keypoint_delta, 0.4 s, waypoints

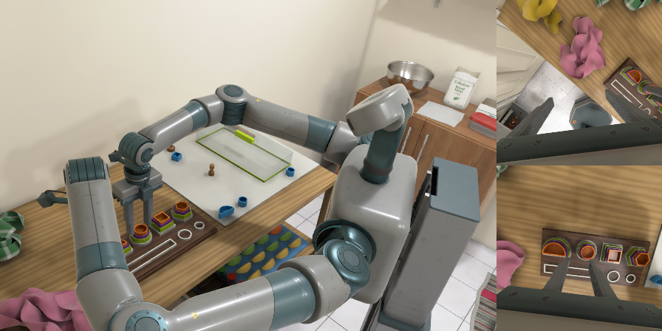R -210 916 957, -1 100 0, 68 0 73, 47. L -239 797 679, 1 100 0, -13 0 99, 128. Base. Camera 1023, 6 58 81, 99 -11 0

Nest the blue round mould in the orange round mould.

R624506601503501501503500501 L500500500500500500500500500 B500500500
